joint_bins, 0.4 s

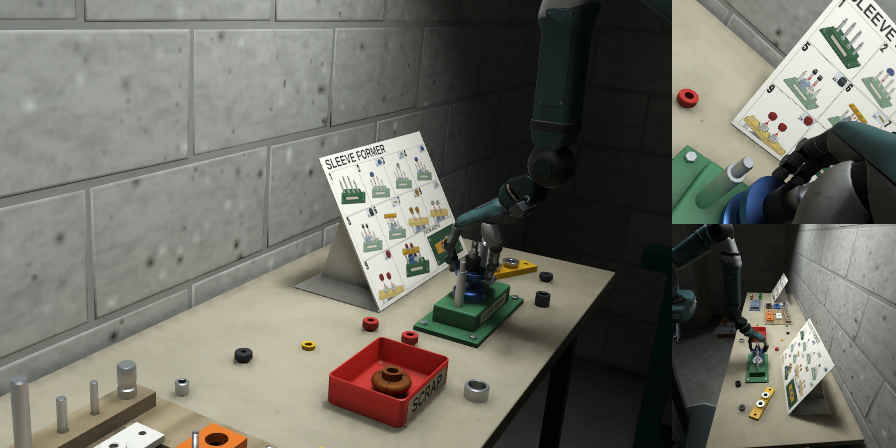R joints 18 48 134 -39 0, 459 -116 102, 0 0 -100, 95 -32 0, 50, tips 15 14 125, 24 78 125, 6 79 125. Torso joints 843. Base. Camera 268 1162 555, 32 -90 -29, -93 -35 6

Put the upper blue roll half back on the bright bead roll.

128 136 124 124 128 93 128 128 128 128 128 128 129 129 128 128 128 128 128
